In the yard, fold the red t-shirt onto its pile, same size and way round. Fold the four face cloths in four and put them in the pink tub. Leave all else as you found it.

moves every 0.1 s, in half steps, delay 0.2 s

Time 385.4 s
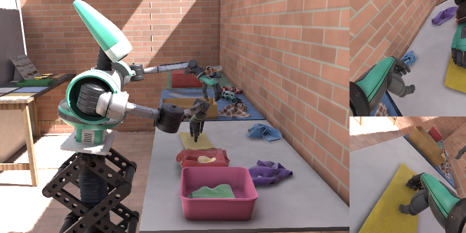C515 R521641665500600503489497599060t515509624i521584625m504585625r488585621l473587609e492587564 L548602715512599492419515557040t515481624i521426626m504426625r488425622l472423609e441567733

R500508500
R499508498
R499506498
R500506500
R500504500
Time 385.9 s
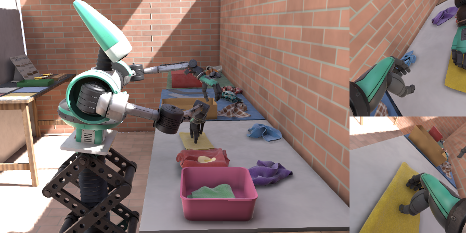C515 R521643665500600503489497599060t515509624i521584625m504585625r488585621l473587609e492588565 L548602715512599492419515557040t515481624i521426626m504426625r488425622l472423609e441567733

hold
Rm501500500
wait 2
R500504500
Rt500500501
hold
L500500500
Ri500501500
Rt500501500i500497500m500497500r500497500l500498500
Rt500502499i500495500m500495500r500495500l500496500
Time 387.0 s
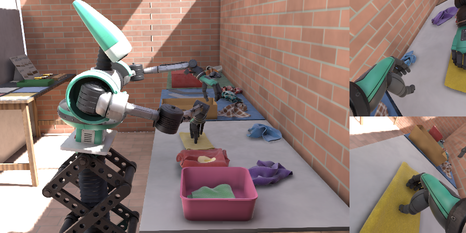C515 R521643665500600503489497599060t515509625i521584625m504584625r488585621l473587609e491588565 L548602715512599492419515557040t515481624i521426626m504426625r488425622l472423609e441567733

Ri500495500r500495500l500496500
Rt500504500i500495500m500495500r500495500l500496500
Rt500505500i500495500m500495500r500495500l500496500
Rt500506500i500495500m500495500r500495500l499496500
Ri500495500m500495500r500495500l499496500
Rt500506500i500495500m500495500r500495500l500496500
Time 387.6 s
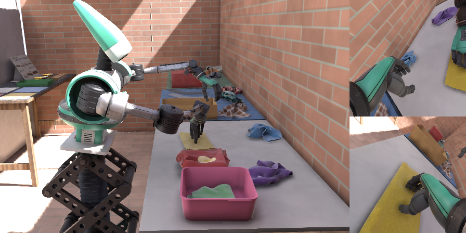C515 R521643665500600503489497599053t515510624i521578625m504578625r488577621l473580609e491588565 L548602715512599492419515557040t515481624i521426626m504426625r488425622l472423609e441567733

Ri500495500m500495500r500495500l500496500
Rt500505500i500495500m500495500r500495500l500496500
Rt500506500i500495500m500495500r500495500l500496500
Ri500495500m500495500r500495500l500495500
Rt500506500i500495500m500495500r500495500l500495500
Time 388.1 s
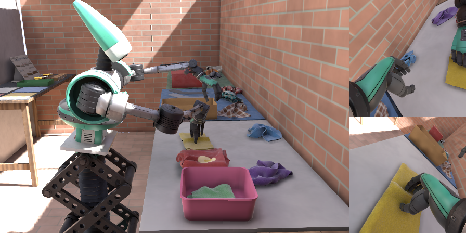C515 R521643665500600503489497599041t515515624i521571625m504571625r488569621l472574609e491588565 L548602715512599492419515557040t515481624i521426626m504426625r488425622l472423609e441567733

Rt500506500i500495500m500495500r500495500l500495500
Rt500506500i500494500m500495500r500495500l500495500
Rt500507500i500494500m500495500r500495500l500495500
Rt501507500i500494500m500495500r500495500l500494500
Rt501508500i500493500m500495500r500495500l500494500
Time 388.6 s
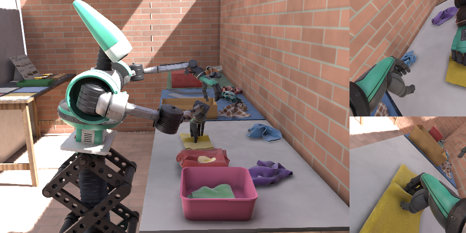C515 R521643665500600503489497599029t514519625i521564626m504564625r488562621l472567609e491588565 L548602715512599492419515557040t515481624i521426626m504426625r488425622l472423609e441567733

Rt501508500i500493500m500494500r500495500l500494500
R499506498t500509499i500492499m500494499r500495500l500494500
Rt500504499i500491498m500494499r500495500l500494500
Ri500491498m500494499r500495500l500494500
Rm500494499r500494500l500494500
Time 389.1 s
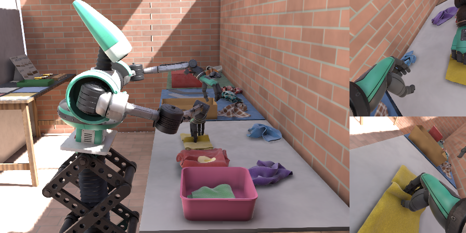C515 R521643665500600503489497599017t514525625i521556627m504558626r488554622l472557609e491588565 L548602715512599492419515557040t515481624i521426626m504426625r488425622l472423609e441567733

Rm500494500
Rm500494500
Rm500494500
Rt502519496i499491497m500496497
Rt504533489i498484492m500493494l500499500
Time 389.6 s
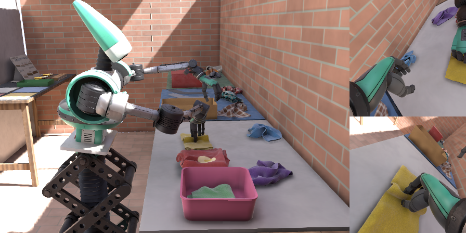C515 R521643665500600503489497599012t514524625i522550626m504551627r487548622l472550610e491588565 L548602715512599492419515557040t515481624i521426626m504426625r488425622l472423609e441567733

Rt506543482i497479489m501490493
hold
Ri498479489
Ri498478489m499488494
Rt505538482
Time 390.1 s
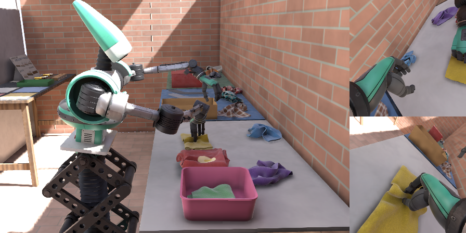C515 R521643665500600503489497599005t514531624i521549625m506551626r487548622l472549610e491588565 L548602715512599492419515557040t515481624i521426626m504426625r488425622l472423609e441567732

Rt505539482m500487493
R500506500t506540482m503487494
hold
hold
Rm499486493
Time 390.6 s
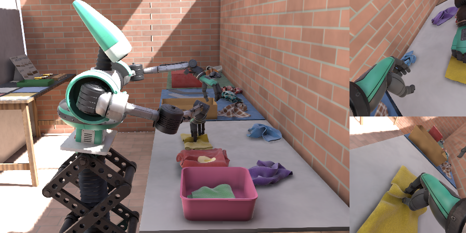C515 R521643665500600503489497599004t514531624i521549625m505551626r487548622l472549610e491588565 L548602715512599492419515557040t515481624i521426626m504426625r488425622l472423609e441567733

hold
Rt505540481
hold
hold
hold
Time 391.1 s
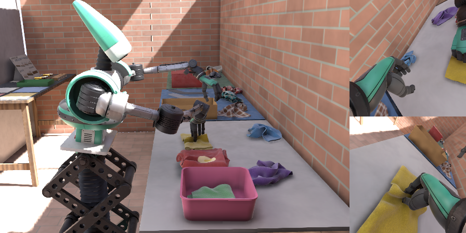C515 R521643665500600503489497599003t514531624i521549625m503550626r487547622l472549610e491588565 L548602715512599492419515557040t515481624i521426626m504426625r488425622l472423609e441567733

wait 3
R500494500
R500478500
R500462500
R500448500m502486492e512466492
R497440499e514452491
R499436498e513456494
R498436501e507468497
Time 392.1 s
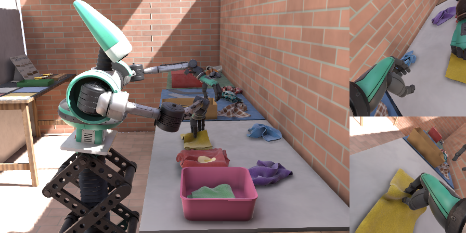C515 R521636665500600503489497599003t514532624i521549625m503550627r487547622l472549610e493584564 L548602715512599492419515557040t515481624i521426626m504426625r488425622l472423609e441567733

R500436500e507468497
R500434500e507452497
R500438500e506450499
R499440498e504460498
R499446498e503472496
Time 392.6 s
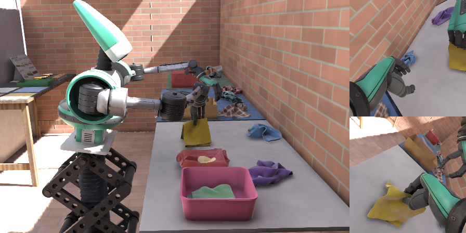C515 R521620665500600504489496599003t514532624i521549625m503550627r487547622l472549610e495573562 L548602715512599492419515557040t515481624i521426626m504426625r488425622l472423609e441566733

R503448492500504500500
R507452483500508500500
R511454472500512500500
R516456463500516500500
R518460454500522500500
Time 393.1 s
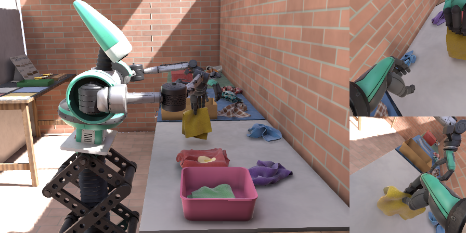C515 R522606663500600503492497600003t514532624i521549625m503550627r487547622l472549610e496565560 L548602715512599492419515557040t515481624i521426626m504426625r488425622l472423609e441567733

R521462447500524500500
R521468447500524500500e498474450
R521474452500522500500e496472455
R516480459499518503500e496482464
R511488468499514503500e498502474
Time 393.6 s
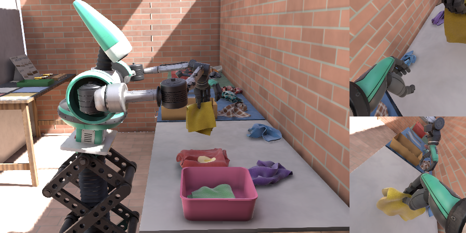C515 R527595652501600504510496599003t513532624i521549625m503550627r487547622l472549610e497559548 L548602715512599492419515557040t515481624i521426626m504426625r488425622l472423609e441566733

R507492483500508500500e500506487
Re500504496
hold
hold
hold
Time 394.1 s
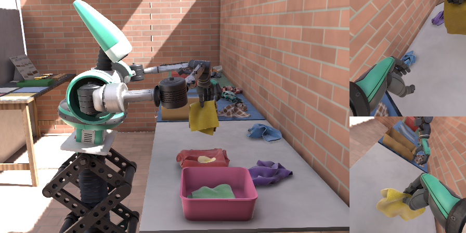C515 R530593645501600504521496598003t513532624i521549625m503550627r487547622l472549610e496558542 L548602715512599492419514557040t515481624i521426626m504426625r488425622l472423609e441567733

hold
hold
hold
hold
hold
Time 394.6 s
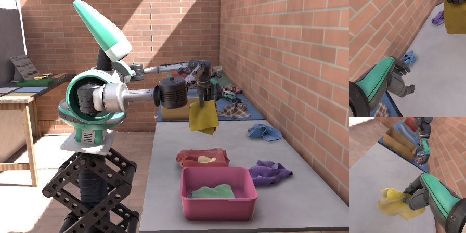C515 R530593645501600504520496598003t513532624i521549625m503550627r487547622l472549610e496558542 L548602715512599492419515557040t515481624i521426626m504426625r488425622l472423609e441567733

hold
hold
hold
hold
hold
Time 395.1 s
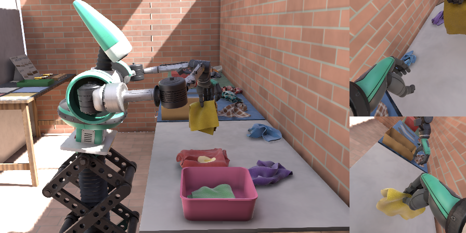C515 R530593645501600504520496598003t513532624i521549625m503550627r487547622l472549610e496558542 L548602715512599492419515557040t515481624i521426626m504426625r488425622l472423609e441567733

hold
hold
hold
hold
hold
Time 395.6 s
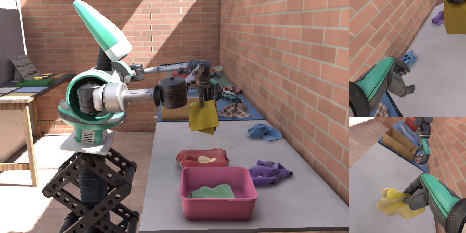C515 R530593645501600504520496598003t513532624i521549625m503550627r487547622l472549610e496558542 L548602715512599492419515557040t515481624i521426626m504426625r488425622l472423609e441567733

hold
hold
R500498496500502500500
R506496479500506500500
R512494461500512500500
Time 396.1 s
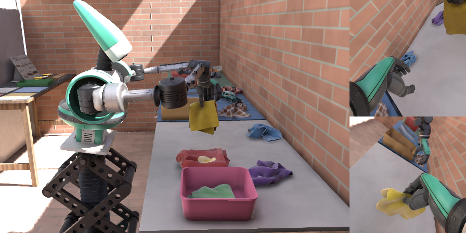C515 R530593645501600504520496598003t513532624i521549625m503550627r487547622l472549610e496558542 L548602715512599492419515557040t515481624i521426626m504426625r488425622l472423609e441567733

R520490441500518500500
R525488428500522500500
R527488418500524500500
R528490415500524500500e477492434
R527492414500524500500e474488437
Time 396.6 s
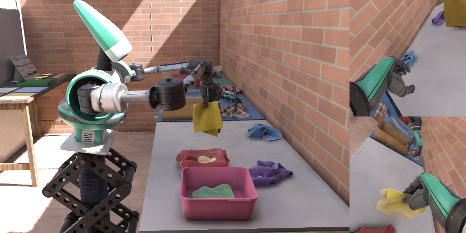C515 R534591632501600504534496594003t512532624i521549625m503551627r487547622l472549610e494557532 L548602715512599492419515557040t515481624i521426626m504426625r488425622l472423609e441567733

R527492414500526500500
R527492414500526500500
R530492414500526500500
R530494414500526500500
R530496414500526500500
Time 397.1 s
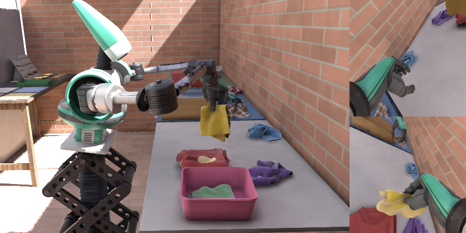C515 R541589609502600504554495584002t511532624i521548625m503551627r487548622l472549610e488556516 L548602715512599492419515557040t515481624i521426626m504426625r488425622l472423609e441566732

R527496414500526500500e467494456
R527496414500526500500
R530496414499526498500
R530496414499526498500
R530498414500526500500
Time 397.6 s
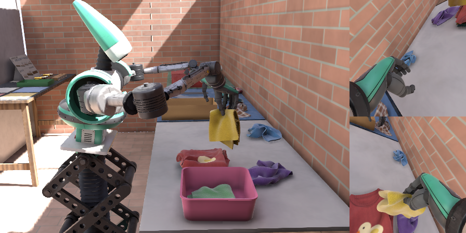C515 R549588587504600504572495569002t510532624i521548625m503551627r487548622l472549610e479556504 L548602715512599492419515557040t515481624i521426626m504426625r488425622l472423609e441567733

R530500412500528500500
R534500410500528500500
R536502409499528498500e477498480
R537504411499528498500e478496482
R537502411499530498500
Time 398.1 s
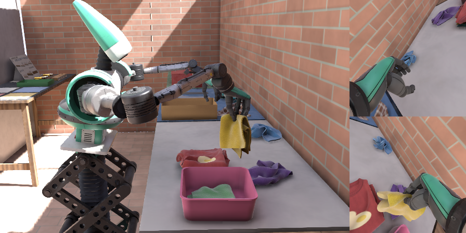C515 R557588564505600503587494549002t509533624i521548625m503551627r487548623l472549610e472557496 L548602715512599492419515557040t515481624i521426626m504426625r488425622l472423609e441566733

R534502410499530498500
R532504411501528497500
R529508413501528497500
R528508415501528497500
R523508420499526498500
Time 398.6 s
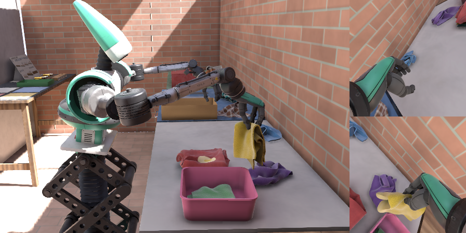C515 R566589540507600502596493525001t508533623i521547625m503551627r487549623l472549610e467558492 L548602715512599492419515557040t515481624i521426626m504426625r488425622l472423609e441567733

R518510422499524498500e490498494
R512518428499520498500e484500490
R507526432499518498500e484504490
R504544440499516498500
R502548450500514496500
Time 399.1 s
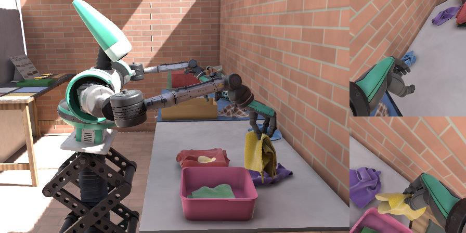C515 R571593520509600501600491505001t507533623i521547624m503551627r487549623l472549610e464558490 L548602715512599492419515557040t515481624i521426626m504426625r488425622l472423609e441566732

R500550462499510498500
R500534473499506498500
R500518487
hold
hold
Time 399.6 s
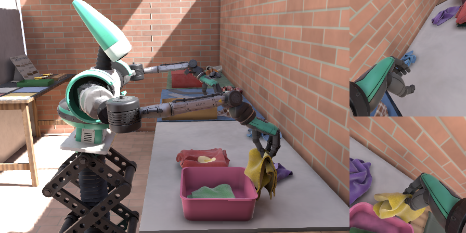C515 R572603509510599499599490496001t507533623i521547624m503551627r487549623l472549610e461562488 L548602715512599492419515557040t515481624i521426626m504426625r488425622l472423609e441566732

R500498500500502500500
hold
hold
R489502501
R481506502
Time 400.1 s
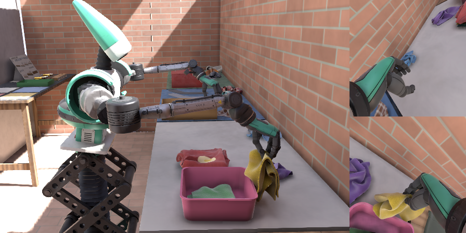C515 R572604509510599499599490495001t507533623i521547624m503552627r487549623l472549610e461562488 L548602715512599492419515557040t515481624i521426626m504426625r488425622l472423609e441566732

R471512501501500497500
R467512501
R462514500
R462514503
R459516502499500498500
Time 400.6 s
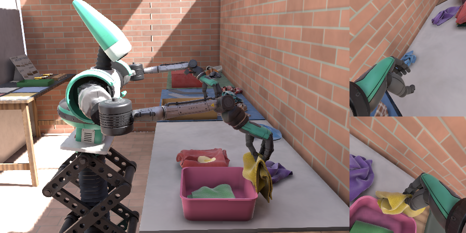C515 R566606509512599500599488495001t507533623i521547624m503552627r487549623l472549610e456563485 L548602715512599492419515557040t515481624i521426626m504426625r488425622l472423609e441566732

R459514502
R459512502
R459512502
R459512502502500499500
R459512502501500497500
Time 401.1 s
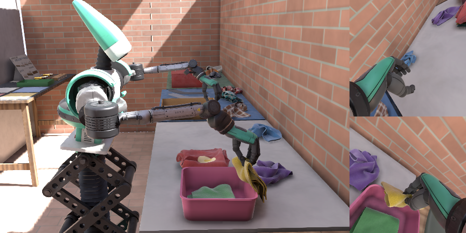C515 R555610510513599499599487495001t507533623i521547624m503552627r487549623l472549610e446564481 L548602715512599492419515557040t515481624i521426626m504426625r488425622l472423609e441566732

R459512502
R459514502
R461516501
R461516501
R461518501
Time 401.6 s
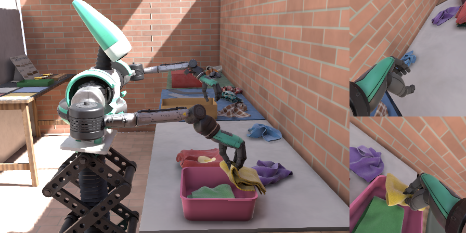C515 R545614510514599499599486495001t507533623i521547624m503552627r487549623l472549610e436564479 L548602715512599492419515557040t515481624i521426626m504426625r488425622l472423609e441566732

R461518501
R462520500
R463520502e468502498
R465522501e470504499
R466524503e473502500
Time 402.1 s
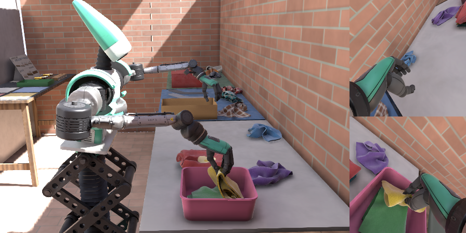C515 R535619511514599499599486495001t507533623i521547624m503552627r487549623l472549610e428563478 L548602715512599492419515557040t515481624i521426626m504426625r488425622l472423609e441566732

R468524502e475500499
R470528501e477502498
R473528500
R479526502
R482522500
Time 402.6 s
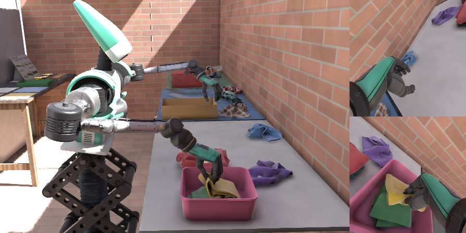C515 R526625511514599499599486495001t507533623i521547624m503552627r487549623l472549610e420564478 L548602715512599492419515557040t515481624i521426626m504426625r488425622l472423609e441567733

R489514501
R494508501
hold
hold
hold
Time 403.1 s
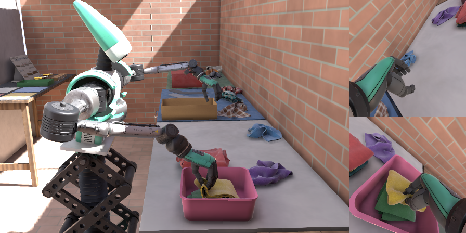C515 R523630511514599499599486495001t507533623i521547624m503552627r487549623l472549610e418564478 L548602715512599492419515557040t515481624i521426626m504426625r488425622l472423609e441567733

R497502499500502504500
R495506498500504509500
R495510498501506511500
R495512498502506513500
R492512497501508515500
R490510498502508517500
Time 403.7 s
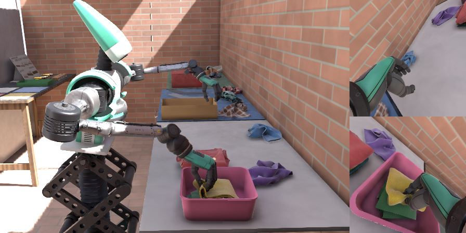C515 R522631511508600500599492492001t507533623i521546624m503551627r487549623l472549610e419564478 L548602715512599492419515557040t515481624i521426626m504426625r488425622l472423609e441567733

R490508498502508519500
R490506498502508519500i498481490
R492504497502508517500
R492502497502508517500
R492502497502508517500t513539482
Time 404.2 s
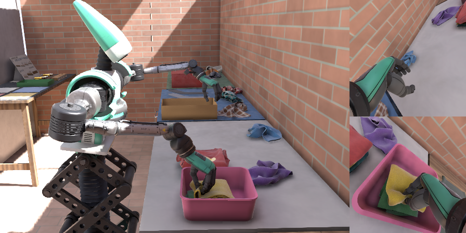C515 R519634511493600501599508485000t506533623i521545624m503551627r487549623l472549610e423564478 L548602715512599492419515557040t515481624i521426626m504426625r488425622l472423609e441567733

R493502499503506514500
R493502499503504510500
R495500498502504508500
R497500499
hold
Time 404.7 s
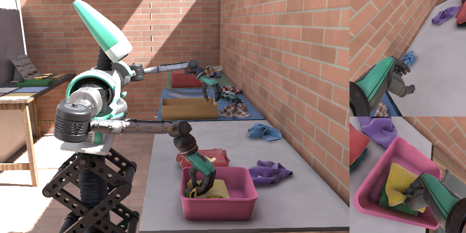C515 R517634510481598504596519481000t506533623i521545624m503551627r487549623l472549610e427564478 L548602715512599492419515557040t515481624i521426626m504426625r488425622l472423609e441567733

hold
hold
hold
R498502501
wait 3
R506502499499500498500
R515502499500498496500
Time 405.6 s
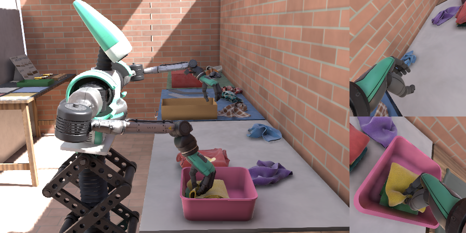C515 R517634511480598504596521480000t506533623i521545624m503551627r487549623l472549610e427564478 L548602715512599492419515557040t515481624i521426626m504426625r488425622l472423609e441567733

R522500500498496492500
R527498500497494488500
R525494501497492486500
R521488501499492485500
R513476500499492485500
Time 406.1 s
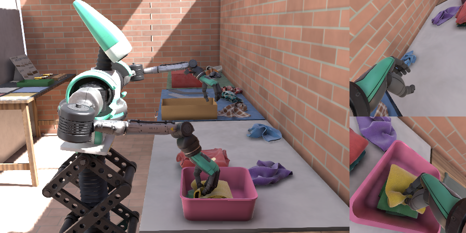C515 R522634510486599502597514483000t506533623i521545624m503551627r487548623l472549610e429565478 L548602715512599492419515557040t515481624i521426626m504426625r488425622l472423609e441567733

R509468500497494484500
R509462500497494486500
R510464502500494487500
R512466501501494488500
R513468500499496489500
